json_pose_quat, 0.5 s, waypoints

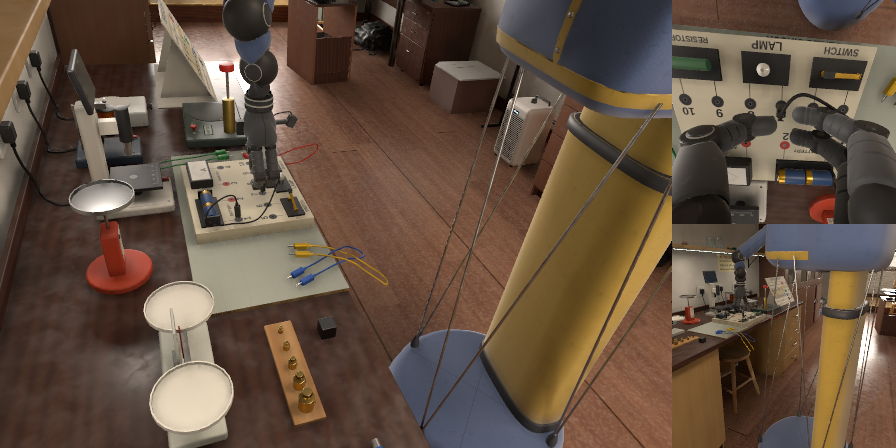R 629 -231 838, 0 1 -100, -13 99 1, 16, tips 0 -20 158, 15 19 160, -15 18 160. Base. Camera 733 730 1431, -24 -77 -59, -97 23 9
{"arm": {"position": [0.629, -0.231, 0.838], "rotation": [0.001, -0.066, 0.998, 0.004], "gripper": 0.016, "thumb": [0.000, -0.020, 0.158], "index": [0.015, 0.019, 0.160], "middle": [-0.015, 0.018, 0.160]}, "base": [0.000, 0.000, 0.000]}

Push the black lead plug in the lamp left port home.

{"arm": {"position": [0.628, -0.233, 0.839], "gripper": 0.017, "middle": [-0.015, 0.019, 0.160]}}
